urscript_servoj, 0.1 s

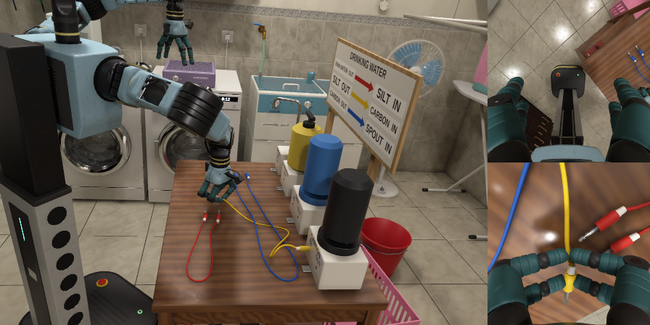R joints 67 109 -104 135 -112 60 34, 246 -398 22, 0 0 -100, -100 6 0, 0, tips 19 -8 108, 19 8 108, -19 12 107, -19 -11 107. L joints 123 10 -97 73 -58 98 -26, 455 -6 373, 0 0 -100, 0 -100 0, 112, tips 19 66 131, 19 -66 131, -19 -66 131, -19 66 131. Torso joints 719. Base. Camera -528 -985 652, 75 49 -45, 58 -81 8
servoj([1.1696, 1.9043, -1.8180, 2.3505, -1.9516, 1.0386, 0.5946]) # right
rq_move(255) # right
set_thumb([0.019, -0.008, 0.108]) # right
set_index([0.019, 0.008, 0.108]) # right
set_middle([-0.019, 0.012, 0.107]) # right
set_ring([-0.019, -0.011, 0.107]) # right
servoj([2.1527, 0.1665, -1.6898, 1.2819, -1.0144, 1.7182, -0.4488]) # left
rq_move(0) # left
set_thumb([0.019, 0.066, 0.131]) # left
set_index([0.019, -0.066, 0.131]) # left
set_middle([-0.019, -0.066, 0.131]) # left
set_ring([-0.019, 0.066, 0.131]) # left
set_torso([0.719])
set_base([0.000, 0.000, 0.0000])

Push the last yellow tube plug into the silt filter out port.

servoj([1.2265, 2.0262, -1.7572, 2.3487, -1.8258, 1.1114, 0.8470]) # right
set_thumb([0.019, 0.005, 0.098]) # right
set_index([0.019, -0.010, 0.091]) # right
set_middle([-0.019, -0.005, 0.092]) # right
set_ring([-0.019, 0.006, 0.092]) # right
servoj([2.1515, 0.1648, -1.6906, 1.2799, -1.0153, 1.7174, -0.4495]) # left
set_base([0.000, 0.000, 0.0003])
